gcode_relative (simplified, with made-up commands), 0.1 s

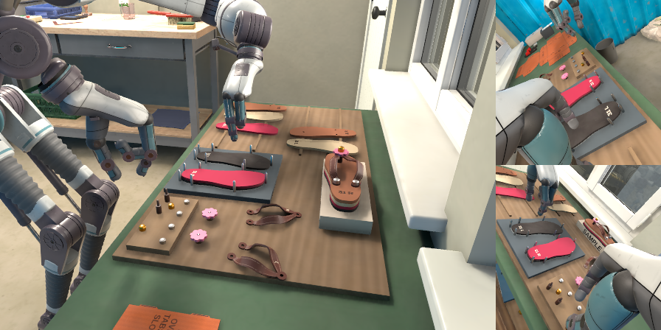R 533 -369 135, 0 0 -100, 85 53 0, 12, tips 22 35 153, 23 81 155, 8 55 93. L 640 -21 84, 1 -1 -100, -6 100 -1, 37, tips 21 -18 154, 22 -97 154, 9 -54 93. Base. Camera 880 -910 464, -21 86 -47, 97 23 0

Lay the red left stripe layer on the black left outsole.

T1 G91 G1 X0.0 Y0.0 Z0.0 A0.0 B0.0 C0.0 S12.0
T2 G91 G1 X-1.5 Y21.8 Z0.1 A0.0 B0.0 C0.0 S38.0
T2 M100 (thumb) -0.1 0.4 -1.0
